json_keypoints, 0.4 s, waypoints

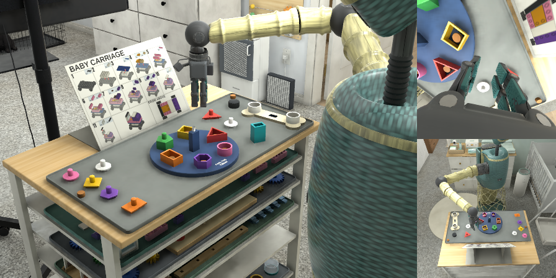R 718 -476 119, 0 1 -100, 35 -94 0, 36. Base. Camera -17 1060 871, 37 -80 -47, -91 -41 -2
{"arm": {"points": [717.2, -476.5, 238.6, 707.9, -449.6, 118.7, 727.3, -501.8, 118.5]}, "base": [0.0, 0.0, 0.000]}

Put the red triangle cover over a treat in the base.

{"arm": {"points": [707.8, -561.1, 219.9, 698.5, -534.7, 99.9, 718.0, -587.0, 99.9]}, "base": [0.0, -0.1, 0.000]}
